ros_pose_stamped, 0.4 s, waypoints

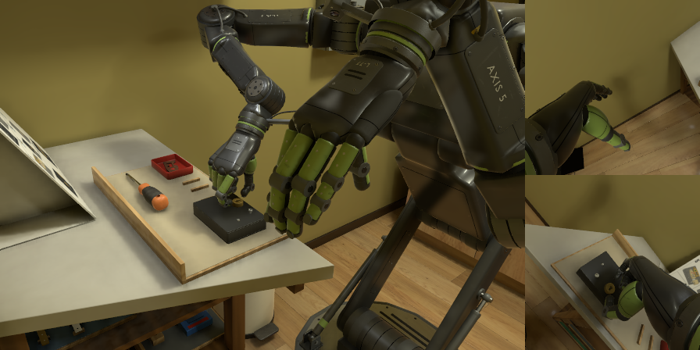R 421 -136 41, 5 -2 -100, 94 33 4, 21, tips 16 22 107, 17 72 108, 6 43 73, -10 41 63, -22 40 58. L 558 225 265, 0 0 -100, -100 0 0, 96, tips 15 12 123, 21 -106 124, 4 -106 125, -13 -107 122, -28 -104 102. Base. Camera 833 482 470, -55 -71 -44, -80 60 2
right_pose: {position: {x: 0.4213, y: -0.1356, z: 0.0408}, orientation: {x: 0.578, y: 0.815, z: 0.005, w: 0.024}}
right_gripper: {position: 0.0206}
right_thumb: {thumb_x: 0.0165, thumb_y: 0.0220, thumb_z: 0.1066}
right_index: {index_x: 0.0166, index_y: 0.0719, index_z: 0.1079}
right_middle: {middle_x: 0.0065, middle_y: 0.0432, middle_z: 0.0734}
right_ring: {ring_x: -0.0101, ring_y: 0.0413, ring_z: 0.0633}
right_little: {little_x: -0.0217, little_y: 0.0396, little_z: 0.0582}
left_pose: {position: {x: 0.5580, y: 0.2252, z: 0.2647}, orientation: {x: 0.707, y: -0.707, z: -0.001, w: 0.001}}
left_gripper: {position: 0.0960}
left_thumb: {thumb_x: 0.0150, thumb_y: 0.0120, thumb_z: 0.1231}
left_index: {index_x: 0.0211, index_y: -0.1056, index_z: 0.1242}
left_middle: {middle_x: 0.0040, middle_y: -0.1062, middle_z: 0.1253}
left_ring: {ring_x: -0.0125, ring_y: -0.1069, ring_z: 0.1215}
left_little: {little_x: -0.0281, little_y: -0.1044, little_z: 0.1022}
base: {forward: 0.0000, left: 0.0000, turn_left: 0.000}

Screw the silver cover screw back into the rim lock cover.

right_pose: {position: {x: 0.4203, y: -0.1223, z: 0.0497}, orientation: {x: 0.497, y: 0.868, z: 0.002, w: 0.017}}
right_gripper: {position: 0.0075}
right_thumb: {thumb_x: 0.0170, thumb_y: 0.0304, thumb_z: 0.1056}
right_index: {index_x: 0.0175, index_y: 0.0630, index_z: 0.1064}
right_middle: {middle_x: 0.0065, middle_y: 0.0435, middle_z: 0.0732}
right_ring: {ring_x: -0.0101, ring_y: 0.0407, ring_z: 0.0651}
right_little: {little_x: -0.0213, little_y: 0.0395, little_z: 0.0590}
left_pose: {position: {x: 0.5578, y: 0.2252, z: 0.2648}, orientation: {x: 0.707, y: -0.707, z: -0.001, w: 0.000}}
base: {forward: 0.0000, left: 0.0002, turn_left: 0.000}
